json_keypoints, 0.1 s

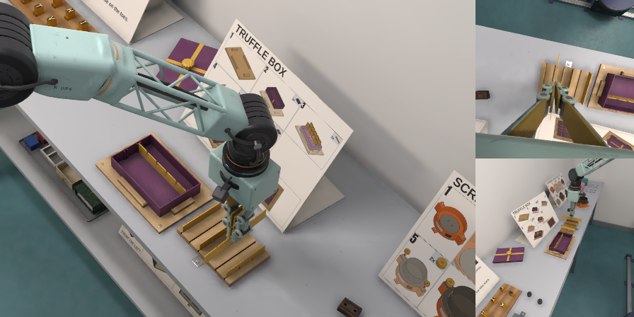R 902 -443 100, 1 0 -100, -6 100 0, 1. Camera 188 -1094 1491, 47 44 -77, 75 -66 8
{"arm": {"points": [901.3, -442.8, 219.9, 902.7, -453.4, 99.9, 901.5, -432.6, 99.9]}}

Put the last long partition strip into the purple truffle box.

{"arm": {"points": [899.9, -414.0, 223.9, 901.4, -423.9, 103.9, 897.2, -404.3, 103.9]}}
